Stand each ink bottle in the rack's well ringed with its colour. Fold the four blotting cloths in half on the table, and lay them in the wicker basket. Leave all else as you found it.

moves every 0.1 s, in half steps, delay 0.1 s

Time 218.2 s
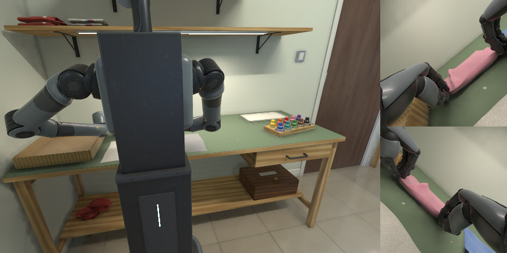C521 R423616539485594531461465585013t516531622i525559625m506562625r486565623e526580473 L379618531497594534508534406014t517469623i525440626m506437625r486436623e346558412

R500490500i501513500r499509499 L501490498t500511501i501487499m500490500r499491498
R500486500 L501486498t500504500i501495499r499494499
R501480498r500502500 L501480498m500498500
R501474498 L501474498
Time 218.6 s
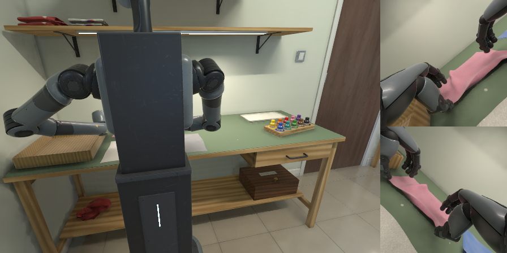C521 R423614539485594531461465585045t516516623i526577625m506578625r485578621e526580474 L379615531497594534508534406046t517484624i526422625m506422625r485423621e345556412

R500470500 L501470498
R500468500 L501468498
R501472498 L503472499e488478502
R499482497 L500484500e492484503
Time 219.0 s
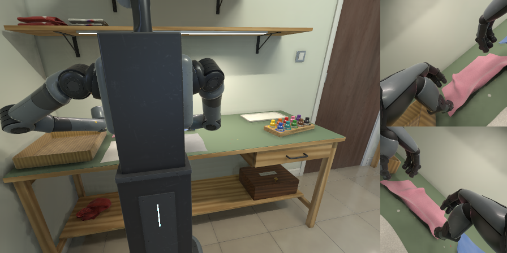C521 R424607539485594531461465585046t516515623i526578625m506578625r485578621e526579475 L379609531497594534508534406046t517485624i526422624m506422625r485422621e343552412

L500494500e497494501
Le498498499
R500500500
hold
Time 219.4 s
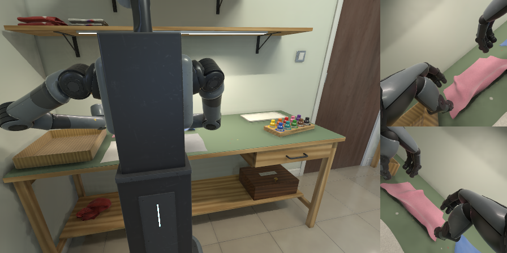C521 R423606538485594531461465585046t516515623i526578625m506578625r485578621e526579475 L379607531497594534508534406046t517485624i526422624m506422625r485422621e342551413

Re500492504
hold
R500502500e501488498 L500502500e505498498
Re498484495 Le508496497
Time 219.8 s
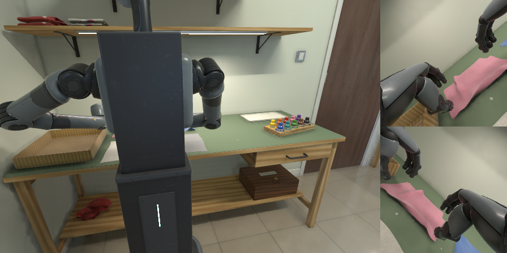C521 R423606538485594531461465585046t516515623i526578625m506578625r485578621e526577476 L379607531497594534508534406046t517485624i526422624m506422625r485422621e343551413

Re498480495 Le508492497
Re499478493 Le510492498
Re499476493 Le512490498
Re497472492 Le514488497
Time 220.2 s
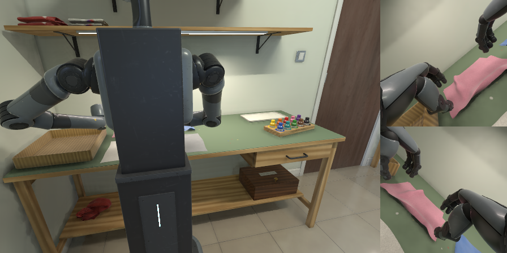C521 R423606538485594531461466585046t516515623i526578625m506578625r485578621e526572474 L379607530497594534508534406046t517485624i526422624m506422625r485422621e345549412

Re497468492 Le514488497
Re495466491 Le517488496
Re495466491 L500502500502500501500e519486497
Re493466491 L497500501e519486497
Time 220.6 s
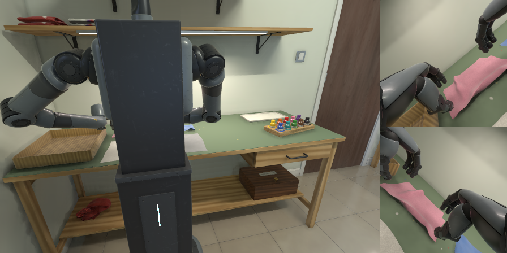C521 R423606539485594531461465585046t516515623i526578625m506578625r485578621e525565472 L379607530497594534508534406046t517485624i526422624m506422625r485422621e348546412

Re493466491 Le519486497
R501500498500500500500e492464492 Le520486498
Re492464492 L500500500e522486499
Re491464492 Le522486499
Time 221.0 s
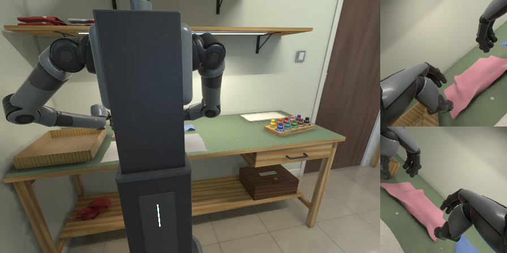C521 R423606538486594531461466585046t516515623i526578625m506578625r485578621e524558471 L379608530497594534508535406046t517485624i526422624m506422625r485422621e352543411

R500500500e490464493 Le524486499
Re488464493 L500498500e525486498
Re488464493 Le527486498
Re490468493 Le524488499
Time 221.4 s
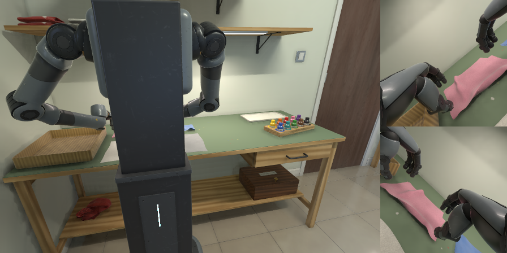C521 R423606538486594531461466585046t516515623i526578625m506578625r485578621e521550469 L379607531497594534507534406046t517485624i526422624m506422625r485422621e358540411

R500498500e491474496 Le520490500
Re493480497 Le515492500
Re494484498 L499498502e513494499
Le511494500
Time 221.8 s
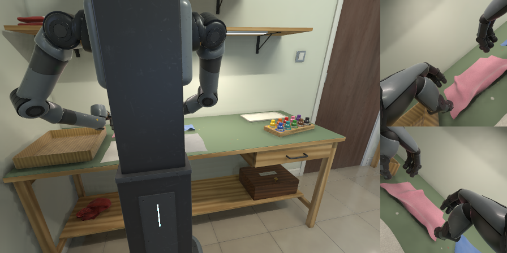C521 R423606539486594531461466585046t516515623i526578625m506578625r485578621e519545468 L379608530497594534507534406046t517485624i526422624m506422625r485422621e361538411

L500498500
hold
hold
hold
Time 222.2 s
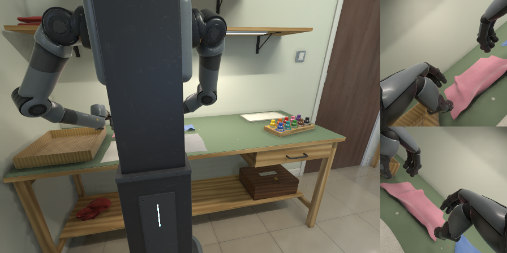C521 R423606538486594531461466585046t516515623i526578625m506578625r485578621e519544468 L379607530497594534507534406046t517485624i526422624m506422625r485422621e362537411

R501498498t500501500i500499500m500499500r500499500 Lt500498500m500501500
R502498494t501504500i500498500r500497500 L502500494t500496500i500501500r500503500
R504498486498502499500t501513499i499493499m500496499 L504500486498500499500t501488498i500506499m500504499
R506500474494502498500t500503500i500497500m500499500 L506500474494498498500t500498500i500501500m500501500
R509500465493504497500t501511498i499493499m500496499 L507500462492498499500t500490498i500506499m500504499
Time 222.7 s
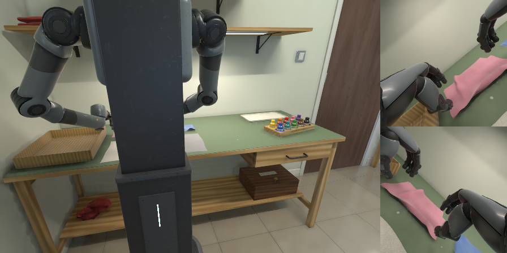C521 R424606536486594530461467586035t517523623i526573624m506575624r485576621e520545467 L379607529498594533508533406036t517477623i526425624m506424624r485425621e361536410

R515500450491504496500t500495500i500502500m500500501 L510500450489500500500t499505501i500500501m500501500
R518500438489506495500t500495501e523508477 L515502439487500499500
R520502426485508494500m500501500 L516502426486500498500
R521500420483508493500 L520502417483498499500t500502500i500499500m500499500e468462467
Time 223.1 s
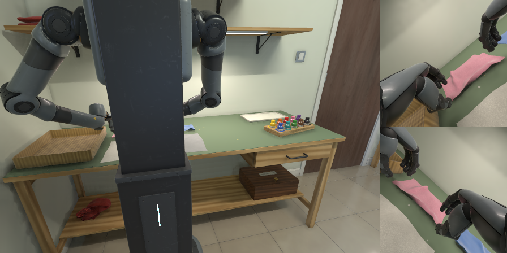C521 R427606525490597524464474590038t517520623i526574624m506575625r485576621e525547461 L382608517498597526509526404038t516480624i526426625m506426624r485425621e356531403

R523500414483508495500t500499500 L520502413481498499500
R523502414483508495500 L520504413481500499500
R523502414483508493500e518508462 L519506415481500499500
R524506419483508493500 L517508418481498499500
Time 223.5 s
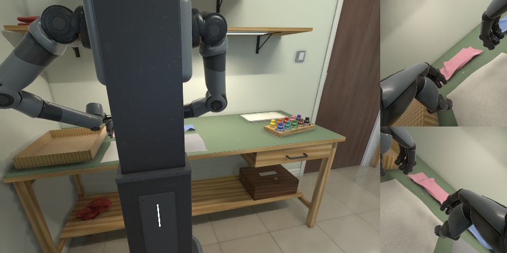C521 R433607506495599512468487594039t517519624i526575624m506575624r485576621e530550452 L386608498499599513510513401040t516481624i526425625m506425624r485425621e351523395

R520522432485506494500 L514522432486498498500
R514538447489504495500 L511538448489500500500
R506542470 L508544471494500500500e508512497
R503540488498502499500 L503540488496500500500e509516504
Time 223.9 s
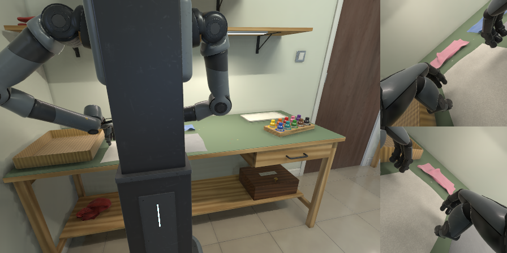C521 R437612492499600503472497596040t517519624i526575624m506575624r485575621e531551446 L389614484500600503511503401040t516481624i526425625m506425624r485425621e351523391

R501530498 L501528498
R500518500498500499500 L500518500
L500508500
hold
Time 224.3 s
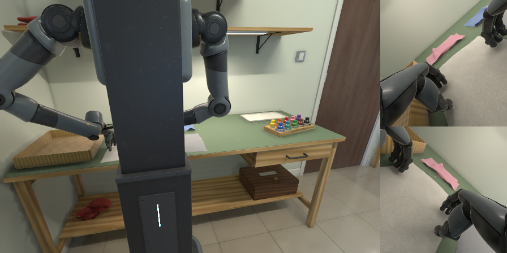C521 R437618491500600502472498596040t517519624i526575624m506575624r485575621e530551446 L389620483500600502511502401040t516481624i526425625m506425624r485425621e353525392

R500500500
hold
hold
R500504500 L500506500
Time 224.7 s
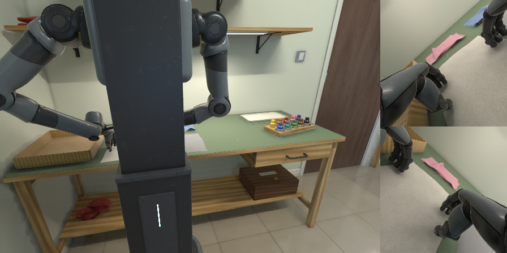C521 R437618491500600502472498596040t517519624i526575624m506575624r485575621e530551446 L389620483500600502511502401040t516481624i526425625m506425624r485425621e353525392

R500510500 L500510500
R500514500 L500512500
R500514500 L500510500
R500512500 L500510500
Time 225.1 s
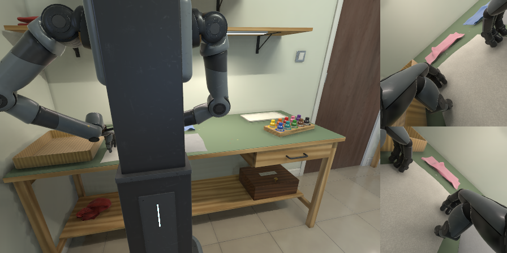C521 R437620491500600502472498596040t517519624i526575624m506575624r485575621e529551446 L389621483500600502511502401040t516482623i526425625m506425624r485425621e354526392

R502512501 Lt501500500
R502510501 L500508500
hold
R502508501 L498506499
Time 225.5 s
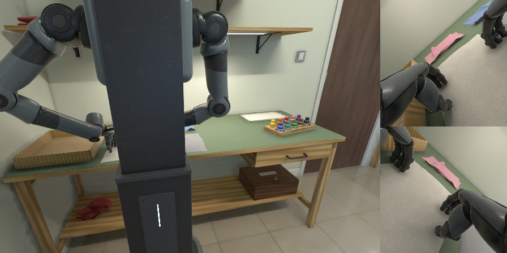C521 R437620491499600501472499596039t516519623i526575624m506575624r485575621e529552446 L389621483500600502511502401040t516482623i526425625m506425624r485425621e354526392

Lt502500501
L500506500
Rt502499501
hold
Lt502500500
hold
R502508501500500500500
R502508501498500499500 L500506500498500499500
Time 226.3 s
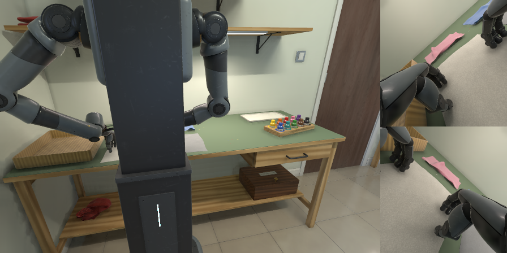C521 R437620491500600501472499596039t516519624i526575624m506575624r485575621e529552446 L389621483500600501511502401040t516482624i526425625m506425624r485425621e354526392

hold
Rt502499500
hold
hold
Rt501505500i500496500m500496500r500495500 L500506500498500499500t501495500i500505500m500504500r500505500
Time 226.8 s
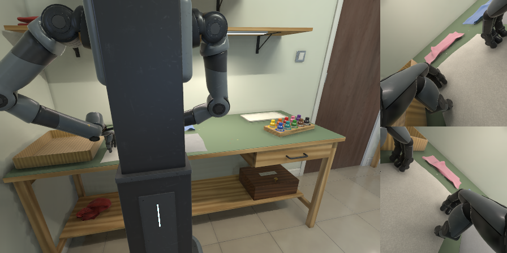C521 R437620491500600500472500596040t517518624i526575624m506575624r485575621e529552446 L389621483500600500511501401040t517482624i526425625m506425624r485425621e353526393

R502508501499500497500t500505500 Lt500495500
Ri500496500m500496500r500495500 L501508498498500499500t500495500i499505500m500504501r500505500
Rt500505500i500495500m500496500r500494500 Lt500495500i499506500m500504501r500505500
Rt500505500m500496500 Lt500495500m500505500r500505500
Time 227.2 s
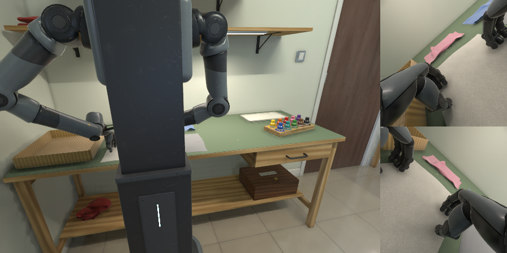C521 R437620492500600500472500596033t516521624i526572625m506570624r485569621e529552446 L389621484500600500510500401031t517477624i526429625m506429625r485431621e353526393

R503510497500500500500t500505500i500495500m500496500r500494500 Lt500495500i499507500m500502500r500505500
Rt500506500i499494500m500496501r500494500 Lt500495500i499507500m500499500r500505500
Rt501506500i499494500m500496501r501494500 L500510496500498500500t500495500i500503499m500498500r500505500
R503510499501500498500t501507500i499493500m500495500r501494500 Lt500495500r500505500
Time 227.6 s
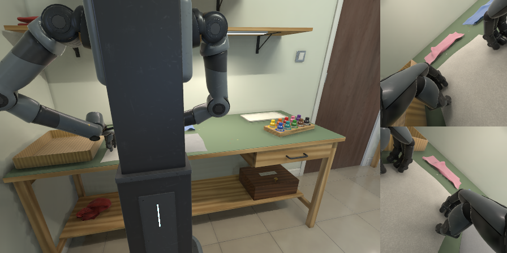C521 R437620491500600500472500596026t516524624i525568625m506565625r486561621e529552446 L389621484500600501511501401023t517472624i525434626m506430625r486438621e354526393

Rt501502499i499493499m500494499r501494500 Lt500495500r500505500
R504510502503500499500i499493499m500494499r501494500 Lt500496500r500505500
Ri499493499m500495500r501494500 L498508499500500500500t500495500r500505500
Rm500496500r501494499 L498508499502500501500t500497500i500499500r500505500
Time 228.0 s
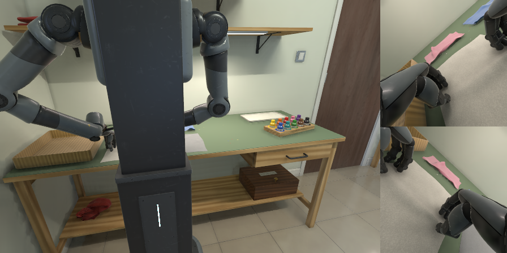C521 R437620491500600501472499596017t516525623i525559624m506558624r487554622e529552446 L390621483500600501511500401019t516468624i525434624m506429625r487444621e354526393

Ri500496500m500495500r501494499 Lt501495499i500502500m500502500r499494500
R501510503502502501500i500496500m500495500 L497508501502500501500t501491497i500505499m500504499
Ri500496500m500495500 Lt501489497i500506499m500504499
R502510501502500501500i500496500m500495500 Lr500498500
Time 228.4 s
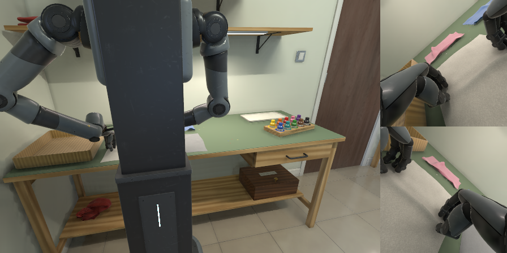C521 R437620491499600502472498596012t516524623i524554624m506552625r487548621e529552445 L389621482500600501511501401010t517462622i525438624m506433624r486439621e354527392

Ri500496500m500495500
R504510502i500495500 Li500502500m500501500r500501500
Ri500495499 Lt501497499m500501500
Rt501508499i500498499m500498499 Lr500502500
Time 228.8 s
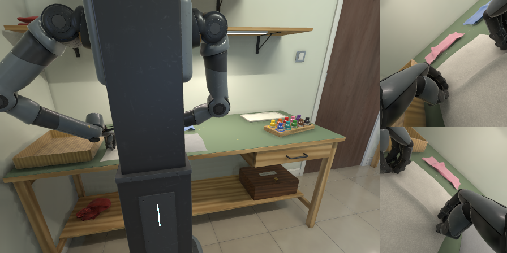C521 R437620491499600502472498596009t516523624i524549624m506549625r487548621e529552445 L389622483500600502511502401003t517457621i525441624m506434623r486439621e354527392

Rt501513498i500498498m500497498 Lt500498499m500501500
Rt502515497i500498498m500497498 L498504499500500500500i500501500
Ri500498499m500498499
hold
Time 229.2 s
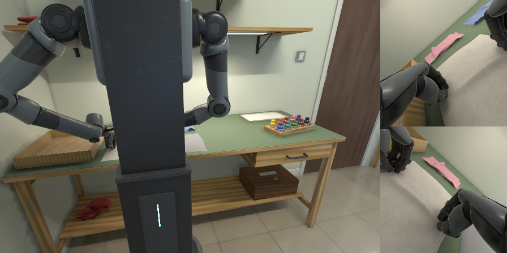C521 R437620491499600502472498596000t517531623i524547623m506547623r487548620e529552445 L389622483500600502511502401000t517455621i525441624m506435623r486440621e354527392

Rt501511497i500497499m500498499 Lt501497499i500502499m500502500
R504506502t502518495i499491497m500495498 Lt502488495i499507497m500504499
Rt503525491i499488495m500493497 L500506500t502483492i499510496m500506498
Rt503525491i499487494 Lt502484492i499510496
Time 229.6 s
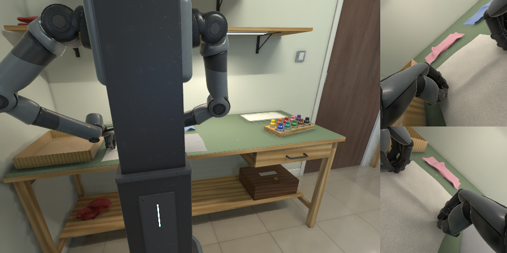C521 R437620491499600502472497596000t517534622i523547624m506546624r487548620e529552445 L389622483500600502511502401000t517451619i524443623m506438623r486440621e355527392

Rt503525490i499485493 Lr500501500
Rt503525490 Lm500504499
R504506502t503526490
Ri499485493 Li499511496
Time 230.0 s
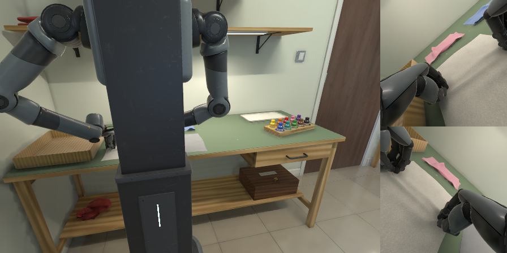C521 R436620491499600502472497596000t517537622i523544623m506546624r487548620e529552445 L389622483500600502511502401000t517451619i524443623m506439623r486441621e355527391

Lt503486493
Rt504523490
Lr500501500
Lt503485493m500504499
R504502502i499486493 L498502499
R504498502 L500498500
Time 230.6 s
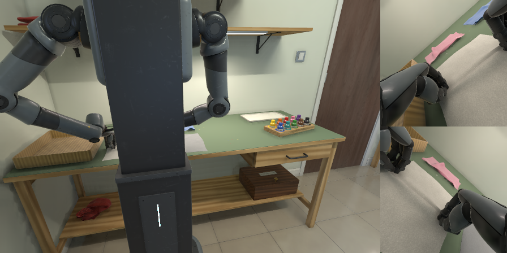C521 R436620491499600502472497596000t515539621i523545623m506546624r487548620e529552445 L389622483500600502511502401000t517450619i524443623m506439623r486442621e355527391

R504490502 L500490500i499512495m500505498r500501500
R502484501 L500482500t503486493
R500480500 L503480499i499513495
R499480497m500493496 L503480499
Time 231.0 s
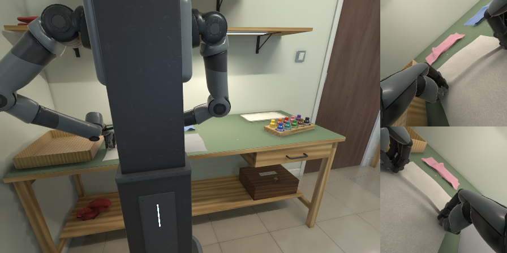C521 R437618492499600502472498596000t515540621i523546623m506546624r487548620e530552445 L389619483500600502511502401000t516448619i525442623m506442622r487443621e353525391

R500500500 L500500500t501511505i500498501m500498502r500502500
Lt501508505i500502501m500500502r500505500
Ri499489494m500497496r500504500 Lt500508504m500502502
Li500504500m500504501
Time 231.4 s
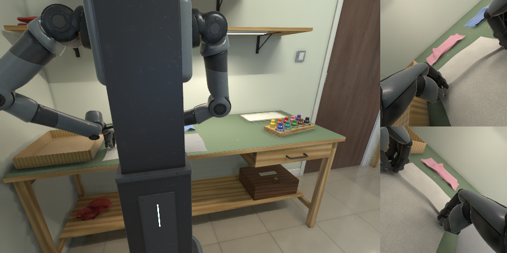C521 R437617492499600502472498596000t515540621i523546623m506546624r487548620e530552445 L389619483500600502511502401000t517456623i524442625m506441624r487446621e353525391

Li500505500m500505500
Rt504519492 Lt500504500i500502500m500502500r500497500
R500498500t504513494i499493496m500500498r500504501 L500498500t500510500i501495500m500495500r499491500
R499494502t502495501i501511502m500508500r499510501 L499494502t500514500i501488500m500488500r499490500
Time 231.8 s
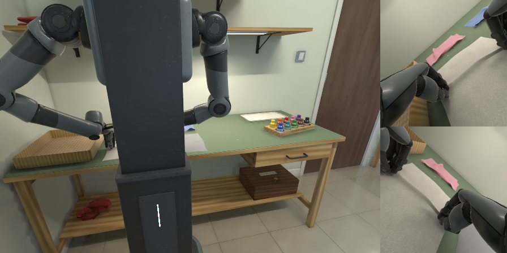C521 R437617492499600502472498596000t515542621i524548624m506548623r487552621e530552445 L389619483500600502511502401000t516460624i524446625m506445625r487446621e353525391

R501492503498500499500t501478503i502522501m500525501r498520501 L499492502498500499500t500517500i502484500m500486500r499488500
R500494504496500498500t501474503i502523501m500523502r499516500 L500492504496502500500t500517500i502483500m500485500r499486500
R498496506496500498500i502518500 L502496505m500489500
R498496506m500508500r499508499 L501498507m500493500r499490500
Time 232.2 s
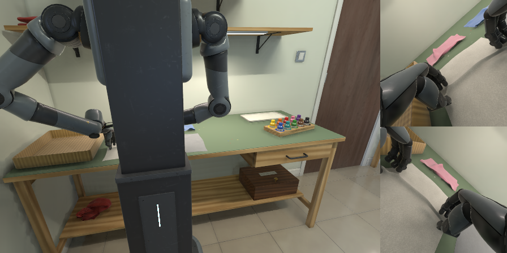C521 R437616492500600501472499596033t517522624i526571625m506572625r485570621e530551446 L389617484500600500510500401036t516479624i526426625m506428625r485430621e352524393

hold
Lr500497500
R500500500
hold
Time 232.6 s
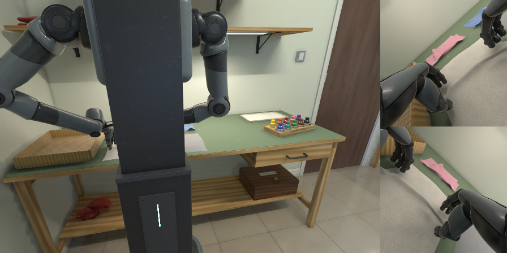C521 R437615493500600500472500596044t517516624i526577625m506577625r485577621e530551446 L389617484500600500510500401044t516483624i526423625m506423625r485423621e352524393

hold
R500508500 L499506502
R500516500 L500514500
R500522500 L500518500
